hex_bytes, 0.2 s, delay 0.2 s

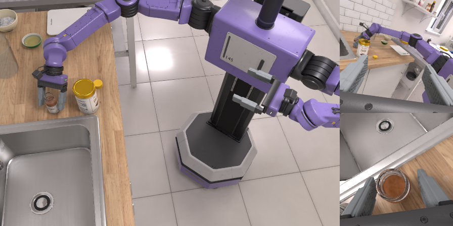R -390 1030 663, -13 78 -62, -98 0 21, 70. L 276 756 580, -85 7 52, 50 -19 84, 94. Camera 1079, 5 85 53, 100 -6 0

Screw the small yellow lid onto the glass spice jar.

8037FF803800800800CBD800800800800800800000
